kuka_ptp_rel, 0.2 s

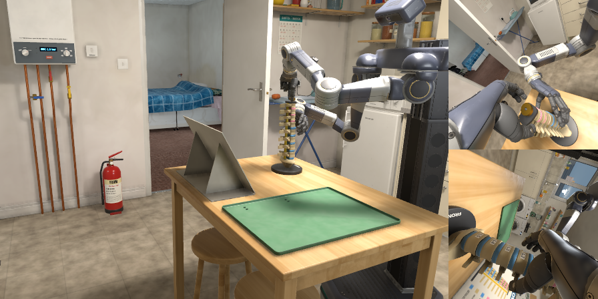R joints 87 29 -65 99 102 -97 -148, 418 -206 935, 73 58 -37, -62 78 1, 77, tips 14 0 124, 21 93 126, 4 93 125, -13 93 121, -28 95 107. L joints -13 87 -54 60 88 -87 -30, 428 -199 1092, -1 -1 -100, 19 98 -1, 56, tips 16 -12 124, 24 -82 126, 6 -84 125, -10 -40 62, -21 -39 56. Torso joints 554. Base. Camera 822 1497 1275, -5 -97 -25, -100 5 1

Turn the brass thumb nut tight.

R: PTP_REL {A1 0.01, A2 0.40, A3 0.14, A4 -0.23, A5 0.29, A6 -0.57, A7 -0.42}
R: GRIP(77.7)
L: PTP_REL {A1 -0.17, A2 0.33, A3 0.18, A4 -0.34, A5 0.21, A6 -0.35, A7 -0.21}
L: GRIP(55.0)
L: SET_ring({ring_x 0.3, ring_y 0.1, ring_z 1.5})
L: SET_little({little_x 0.0, little_y 0.0, little_z 1.3})
